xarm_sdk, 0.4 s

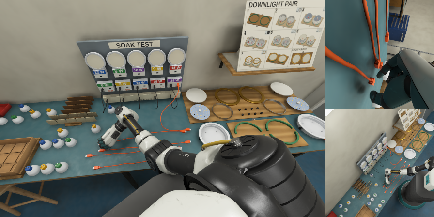R 528 28 21, 56 61 -56, -73 68 0, 16, tips 14 25 124, 15 68 126, 6 43 74, -10 40 66, -22 39 59. Base. Head -36 50. Camera 55 -48 717, 52 -38 -77, -59 -81 0
arm.set_servo_cartesian([527.9, 27.8, 21.2, 179.9, 56.0, -132.8])
arm.set_gripper_position(141)
arm.move_thumb(14.5, 25.0, 124.4)
arm.move_index(15.2, 68.3, 125.8)
arm.move_middle(6.3, 43.4, 74.2)
arm.move_ring(-9.7, 39.9, 65.9)
arm.move_little(-21.6, 39.1, 59.5)
base.move(0.0, 0.0, 0.0)
head.move(-36.0, 49.7)

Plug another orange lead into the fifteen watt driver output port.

arm.set_servo_cartesian([526.8, 27.6, 8.8, 180.1, 55.9, -132.7])
arm.move_thumb(14.7, 24.9, 124.3)
arm.move_index(15.0, 68.6, 125.7)
arm.move_middle(6.3, 43.5, 73.6)
arm.move_little(-21.2, 38.7, 59.1)
base.move(0.1, 0.0, 0.0)
